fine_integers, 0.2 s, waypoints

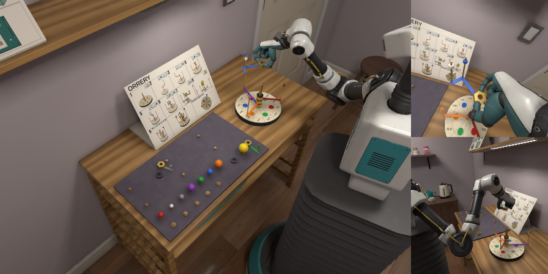R 488 -336 1071, 12 27 -95, 91 -41 0, 13, tips 19 27 107, 20 65 108, 6 45 63, -10 43 56, -22 41 51. Base. Camera 152 788 1902, 31 -59 -75, -88 -47 0
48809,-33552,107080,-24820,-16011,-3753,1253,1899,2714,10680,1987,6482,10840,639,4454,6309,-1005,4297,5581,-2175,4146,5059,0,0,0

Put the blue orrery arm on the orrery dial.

48318,-35201,105895,-25942,-14577,-3781,0,2135,4703,9693,2136,4475,9625,638,4457,6371,-1017,4324,5567,-2136,4147,5054,-5,8,-4
